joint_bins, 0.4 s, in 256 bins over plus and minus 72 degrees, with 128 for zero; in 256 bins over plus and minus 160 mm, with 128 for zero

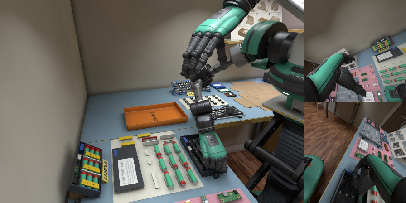R joints 48 42 -64 106 73 -60 -18, 402 -32 25, -15 0 -99, 31 95 -4, 0, tips 17 38 107, 19 52 108, 6 45 63, -10 43 56, -22 42 51. L joints 97 13 -56 91 53 -110 60, 519 -9 408, 0 0 -100, -100 0 0, 96, tips 15 12 123, 21 -106 124, 4 -106 125, -13 -107 122, -28 -104 102. Torso joints 261. Base. Camera 833 347 531, -39 -82 -41, -90 44 -3

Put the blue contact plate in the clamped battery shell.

128 128 128 128 128 128 128 0 128 128 128 128 128 128 128 128 128 128 128 128 128 128 128 128 128 128 128 128 128 128 255 128 128 128 128 128 128 128 128 128 128 128 128 128 128 128 128 128 128 128
